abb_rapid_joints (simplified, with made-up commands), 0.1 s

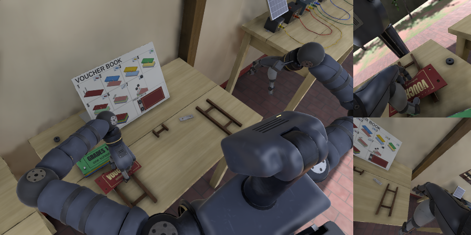R joints 110 85 -70 126 -89 94 -139, 400 -350 312, 0 0 -100, 100 0 0, 96, tips 15 -12 123, 21 106 124, 4 106 125, -13 107 122, -28 104 102. L joints 89 43 -105 96 119 -95 -111, 410 223 32, -3 14 -99, 96 28 1, 34, tips 16 -13 115, 15 -81 116, 6 -45 63, -10 -42 56, -22 -41 51. Torso joints 618. Base. Camera -34 313 928, 52 -37 -77, -47 -88 10
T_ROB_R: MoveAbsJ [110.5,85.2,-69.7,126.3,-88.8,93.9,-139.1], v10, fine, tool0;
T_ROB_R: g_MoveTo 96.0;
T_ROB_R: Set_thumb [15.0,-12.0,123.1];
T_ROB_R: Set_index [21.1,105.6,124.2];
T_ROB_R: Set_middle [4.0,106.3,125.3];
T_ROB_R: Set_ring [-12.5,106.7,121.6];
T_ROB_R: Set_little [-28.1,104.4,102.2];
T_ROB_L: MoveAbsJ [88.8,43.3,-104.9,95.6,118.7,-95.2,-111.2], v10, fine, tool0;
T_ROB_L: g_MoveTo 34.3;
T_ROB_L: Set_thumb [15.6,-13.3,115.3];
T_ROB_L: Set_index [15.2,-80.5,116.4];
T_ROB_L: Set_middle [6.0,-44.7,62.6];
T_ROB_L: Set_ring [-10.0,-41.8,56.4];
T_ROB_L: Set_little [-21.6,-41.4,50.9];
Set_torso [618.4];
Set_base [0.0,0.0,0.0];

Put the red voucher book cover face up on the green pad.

T_ROB_L: g_MoveTo 19.5;
T_ROB_L: Set_thumb [15.6,-16.3,114.3];
T_ROB_L: Set_index [16.0,-76.7,115.7];
T_ROB_L: Set_ring [-10.0,-42.1,56.2];
T_ROB_L: Set_little [-21.2,-41.4,50.8];
Set_base [0.1,0.0,0.0];
